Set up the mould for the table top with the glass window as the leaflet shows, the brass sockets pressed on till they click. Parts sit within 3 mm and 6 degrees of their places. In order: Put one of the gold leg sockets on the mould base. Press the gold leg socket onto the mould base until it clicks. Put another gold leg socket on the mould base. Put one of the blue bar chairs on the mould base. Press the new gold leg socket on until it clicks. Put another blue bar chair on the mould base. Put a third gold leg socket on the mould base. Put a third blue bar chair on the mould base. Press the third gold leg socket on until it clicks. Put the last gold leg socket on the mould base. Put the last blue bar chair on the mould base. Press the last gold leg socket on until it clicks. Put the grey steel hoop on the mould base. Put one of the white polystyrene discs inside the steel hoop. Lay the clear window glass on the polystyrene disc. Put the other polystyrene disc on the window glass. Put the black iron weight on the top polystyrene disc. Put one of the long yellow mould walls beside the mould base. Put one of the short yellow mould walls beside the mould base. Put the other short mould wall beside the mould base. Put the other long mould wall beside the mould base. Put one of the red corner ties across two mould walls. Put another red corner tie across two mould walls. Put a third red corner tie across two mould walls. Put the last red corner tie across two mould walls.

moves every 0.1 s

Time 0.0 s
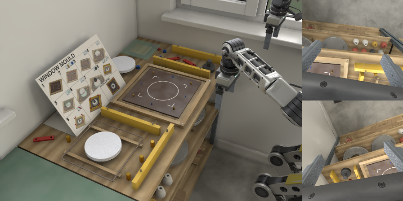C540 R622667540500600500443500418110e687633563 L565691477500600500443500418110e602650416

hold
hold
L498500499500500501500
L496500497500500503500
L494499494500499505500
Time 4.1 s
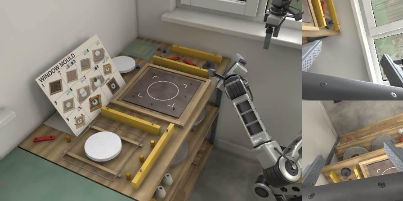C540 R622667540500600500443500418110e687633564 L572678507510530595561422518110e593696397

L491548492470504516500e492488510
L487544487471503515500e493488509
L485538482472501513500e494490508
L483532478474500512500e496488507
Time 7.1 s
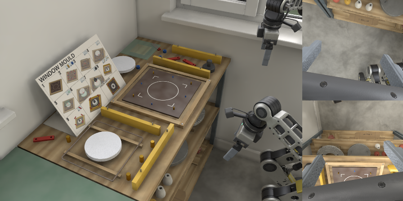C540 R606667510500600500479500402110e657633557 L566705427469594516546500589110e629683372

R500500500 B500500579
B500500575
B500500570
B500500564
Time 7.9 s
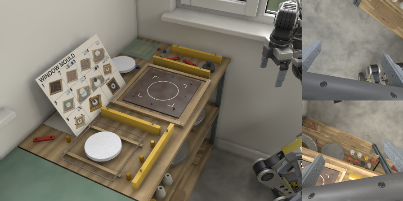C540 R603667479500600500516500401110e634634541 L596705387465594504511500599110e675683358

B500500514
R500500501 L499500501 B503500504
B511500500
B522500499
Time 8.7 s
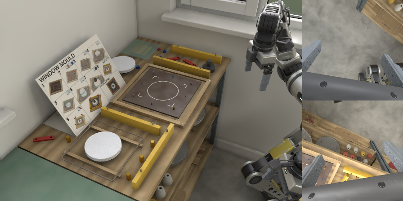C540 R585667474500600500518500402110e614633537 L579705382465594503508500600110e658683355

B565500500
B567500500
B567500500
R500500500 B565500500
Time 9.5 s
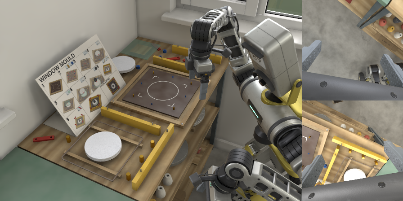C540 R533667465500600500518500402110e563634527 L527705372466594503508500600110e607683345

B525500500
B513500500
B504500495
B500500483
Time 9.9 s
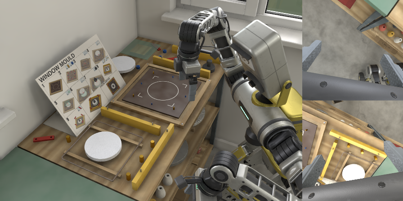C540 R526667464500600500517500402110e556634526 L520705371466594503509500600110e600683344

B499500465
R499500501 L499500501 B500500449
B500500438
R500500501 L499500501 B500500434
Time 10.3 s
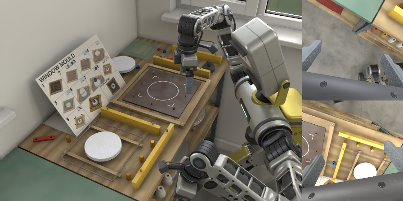C540 R526667476500600500504500400110e564634533 L507705385466594508522500597110e583683347

B500500436
B501500444
B501500456
B500500473
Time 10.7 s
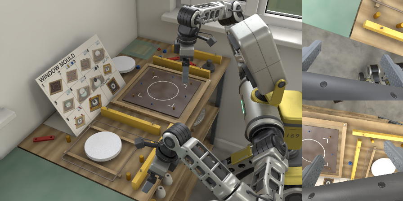C540 R528667490500600500487500401110e575634541 L494705404468594513538500592110e562683354

hold
R500500499 L501500498500500500500
hold
hold
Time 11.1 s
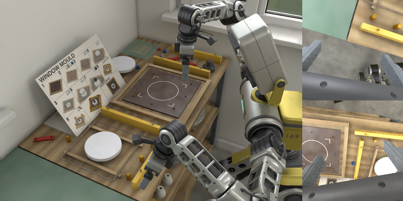C540 R528667491500600500486500401110e576634541 L493705405469594514540500592110e560683355

hold
R493513495500502499460
R486528490499504499460
R479540487499506498460
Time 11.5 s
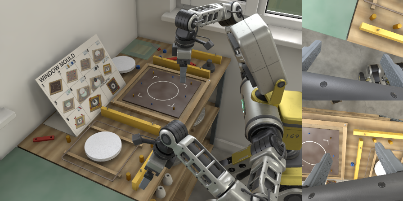C540 R525673489501600500483500401070e573635540 L493705405468594514540500592110e560683355

R477544486498508497463e480510491
R476547484498510497500e479512487
R476547484498511497500e477515486
R476547484498512496500e475518486
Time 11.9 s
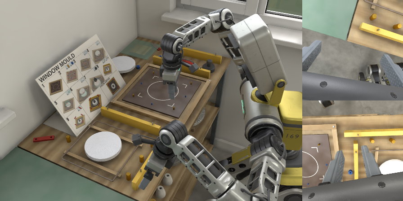C540 R515692483505600497469499405033e563640536 L493705405468594514540500592110e560683355

R476546484498512496500e474520484
R476547484498512496500e474523483
R476547484498512496500
R477548485499511497500
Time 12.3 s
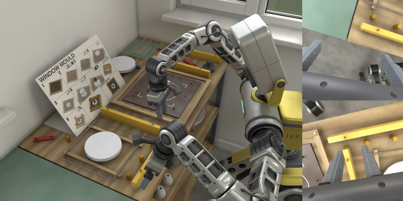C540 R505712476511599492453499412033e552650529 L493705405468594514540500592110e560683355

R478548486499510497500e473536489
R482544488499507497500e474538494
R486538491500505498500e481532494
R493523495500503500500e490517496
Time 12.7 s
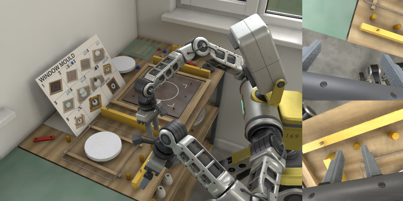C540 R497731472515598490443501418033e542665525 L493705405468594514540500592110e560683355

hold
R500500500
hold
R500501500
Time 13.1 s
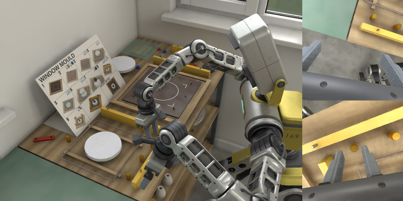C540 R496733471514599490442500418033e541666525 L493705405468594514540500592110e560683355

R499511500
R499521499
R499521499e493514502
R500515500e493513504
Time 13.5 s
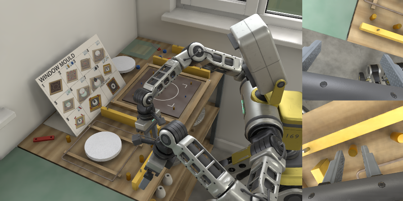C540 R496741471514598490442500418033e539670525 L493705405469594514540500592110e560683355

R500513500e496509503
R500513500
R500509500
R500503500
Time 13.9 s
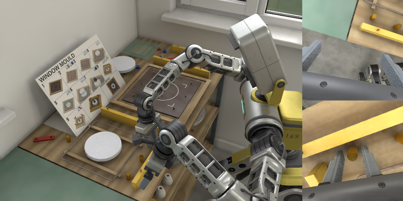C540 R496745471514598490442500418033e538673526 L493705405469594514540500592110e560683355

hold
hold
R500500500500500500467 L500500500500500500460
L500500500500500500460
L500500500500500500460
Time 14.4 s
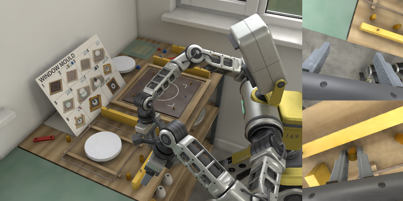C540 R496745471514599490442500418017e538673526 L493705405468594514540500592070e560683355

L500500500500500500460
L500500500500500500463
hold
hold
hold
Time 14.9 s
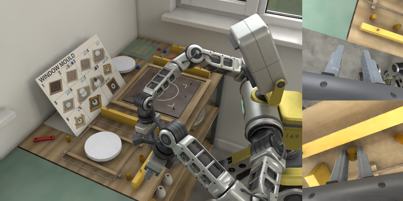C540 R496745471514599490442500418017e538673526 L493705405468594514540500592033e560683355

R500492501500502500500 L496505504
R500477502500505500500 L490512512500501500500
R499464507500509500500 L484520520
R500457516500512500500 L479526525500502500500
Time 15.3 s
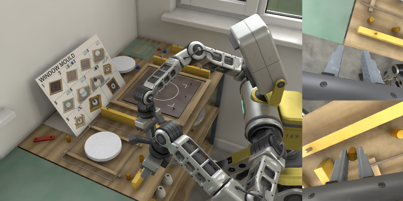C540 R496736472513599489437500423017e540669527 L489710410469594514541500591033e557682356

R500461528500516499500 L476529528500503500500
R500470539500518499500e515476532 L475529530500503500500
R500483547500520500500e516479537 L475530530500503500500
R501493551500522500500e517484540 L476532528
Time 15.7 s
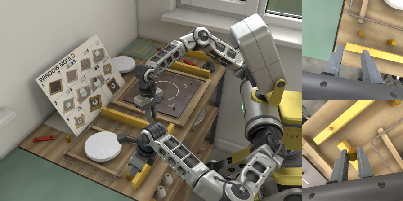C540 R496723487510599486419500441017e546659540 L479723422470594515544500590033e546681364

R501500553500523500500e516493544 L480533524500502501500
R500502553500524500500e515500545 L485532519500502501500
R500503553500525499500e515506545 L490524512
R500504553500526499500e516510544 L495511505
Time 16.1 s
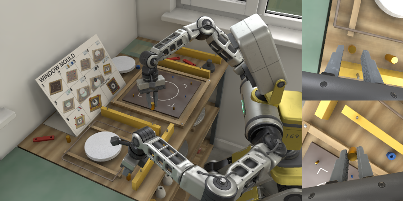C540 R497724510505598483404500474017e553658559 L472735431470594515547500589033e538683370

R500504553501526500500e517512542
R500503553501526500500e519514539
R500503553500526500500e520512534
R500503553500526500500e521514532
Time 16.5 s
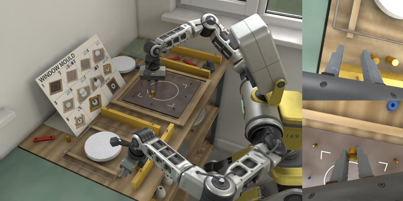C540 R497726532498598482401500512017e562664576 L472736431470594516547500589033e538684370

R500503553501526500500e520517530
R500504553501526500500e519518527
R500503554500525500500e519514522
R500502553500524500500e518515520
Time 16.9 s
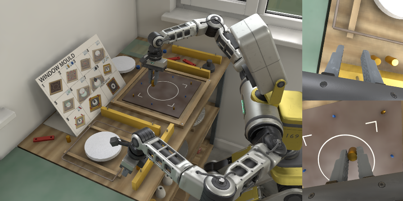C540 R498727555492598484412500548017e570670588 L472736431470594516547500589033e538684370

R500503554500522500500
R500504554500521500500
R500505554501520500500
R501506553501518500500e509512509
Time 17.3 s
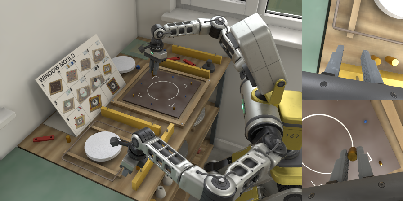C540 R498729578487598488432500573017e577676594 L472736431470594516547500589033e538683370

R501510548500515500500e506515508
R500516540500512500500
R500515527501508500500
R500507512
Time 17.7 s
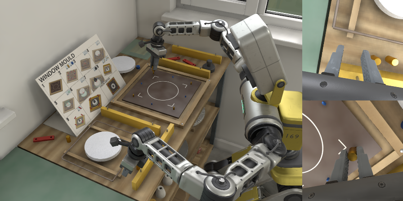C540 R499734595486598491446500584017e579681596 L472736431470594516547500589033e538684370

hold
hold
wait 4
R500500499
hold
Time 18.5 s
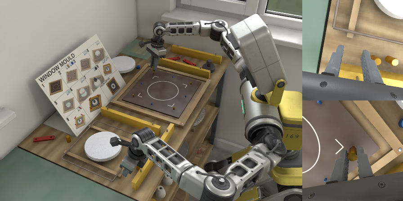C540 R499734596485599491447500585017e579681596 L472736431470594516547500589033e538684370

hold
hold
R499502500 L505495507500500500492
R499505501500500499500 L511490514
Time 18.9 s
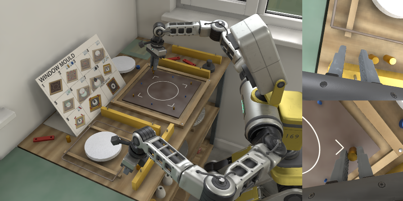C540 R498735595485599491447500585017e579681596 L474735433470594516547500588025e538683370

R500507501 L515486521
R500508500 L516486523e498487507
R500510500 L515495521
R500512500 L512504516
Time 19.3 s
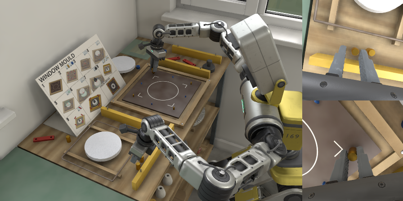C540 R498738596485599491447500585017e578682596 L480731441469594516547501589025e537679373

R501512500 L507507509
hold
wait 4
L499501500
hold
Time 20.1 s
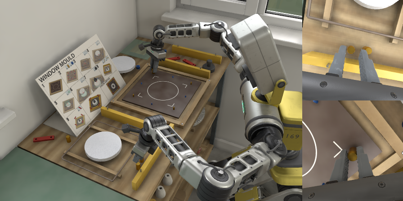C540 R498738596485598491447499585017e578683596 L481732443470594516547500589025e537679374

hold
L499500501
hold
R501508500499500499510
R501508500499500499509
hold
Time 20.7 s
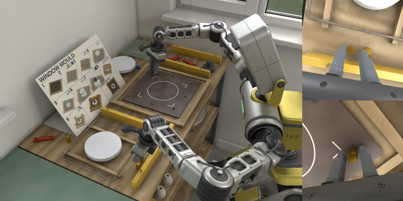C540 R499740596486599491447501585026e578683597 L481732443470594516546500589025e537680374

hold
R500497500 L500502500
R500489500 L500513500
R500480500 L500525500501501500500
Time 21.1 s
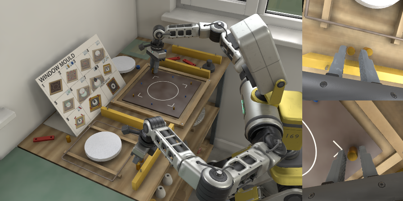C540 R499738596486599490447501585026e578683596 L481736443470594516547500588025e536680374

R500477498 L500524500
R500481496 L500517500
R501490490 L500513501
R502499485 L500513500
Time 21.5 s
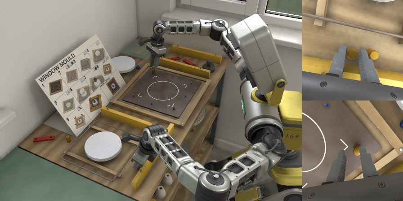C540 R499731593486599490447501585026e579680596 L481743443470594517547500588025e536684373

R502506489 L500509500
R501509496
R501513500500500499500
R502515500
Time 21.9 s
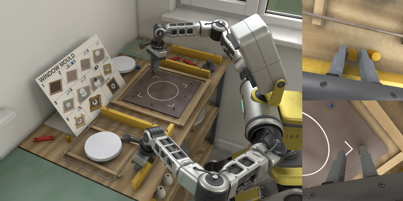C540 R499734591486599491447500585026e579681596 L481745443470594517547500588025e535685373

R503517501499500498500
R504521501498500496500
R504521501
hold
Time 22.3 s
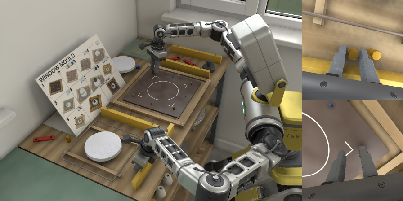C540 R499735590486599491447500585026e579682596 L481745443469594517547499588025e535685373

hold
hold
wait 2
L499500502
hold
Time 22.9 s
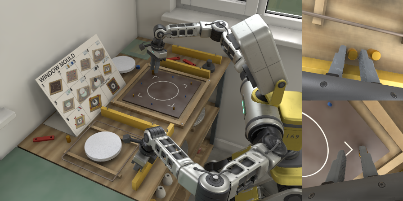C540 R499735591486599491447500585026e579682597 L481745443470594517547499588025e535685373

hold
hold
L499500501500500499475
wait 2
L499501501
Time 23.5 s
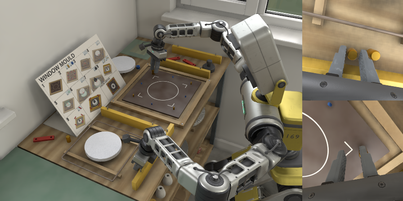C540 R499735591486599491447500585026e579682597 L481745443470594517547499588025e535685373

hold
hold
hold
hold
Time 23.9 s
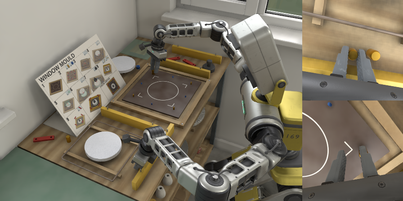C540 R499735591486599491447500585026e579682597 L481745443470594517547499588017e535685373

R503510501499500497500e499498499 L499492502
R501497501499500499500 L500477503499502500500
R494489507499503501500 L504464511499505500500
R484485518499508503500 L511459523500509500500
